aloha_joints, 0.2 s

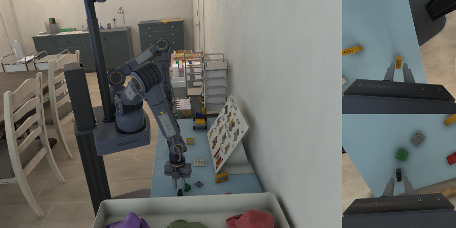R joints 79 36 14 118 -64 17 -63, 189 -494 65, 0 0 -100, 82 -57 0, 25. L joints -5 66 19 121 -90 36 -28, 319 42 64, 0 0 -100, -72 69 0, 23. Torso joints 588. Base. Camera -108 -1428 883, 26 87 -42, 94 -32 -7
[-0.095, 1.150, 0.324, 2.110, -1.577, 0.635, -0.484, 0.20, 1.386, 0.633, 0.249, 2.056, -1.125, 0.294, -1.108, 0.23, 0.588, 0.000, 0.000, 0.000]

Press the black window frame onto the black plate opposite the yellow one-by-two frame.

[-0.090, 1.198, 0.295, 2.083, -1.634, 0.615, -0.439, 0.20, 1.386, 0.633, 0.249, 2.056, -1.125, 0.294, -1.108, 0.23, 0.588, 0.000, 0.000, 0.000]
